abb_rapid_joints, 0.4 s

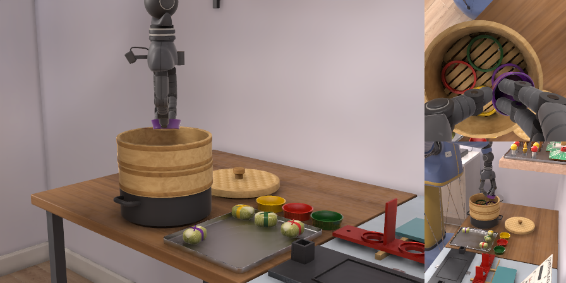R joints 124 46 -120 129 -72 14 117, 597 -244 229, 1 0 -100, 61 79 0, 5, tips 0 -14 176, 15 14 177, -15 12 178. Torso joints 668. Base. Camera -120 -1376 471, 59 78 -22, 80 -60 -1
MoveAbsJ [123.6,46.3,-120.3,129.2,-72.1,13.9,116.8], vmax, fine, tool0;
g_MoveTo 4.6;
Set_thumb [0.0,-14.0,175.6];
Set_index [15.2,13.7,177.5];
Set_middle [-15.2,12.5,178.1];
Set_torso [667.9];
Set_base [0.0,0.0,0.0];

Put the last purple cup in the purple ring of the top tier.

MoveAbsJ [119.7,45.2,-120.7,128.2,-70.7,10.2,116.9], vmax, fine, tool0;
g_MoveTo 0.0;
Set_thumb [0.0,-8.7,173.5];
Set_index [15.2,7.6,174.7];
Set_middle [-15.2,5.5,175.1];
Set_base [0.1,0.0,0.0];
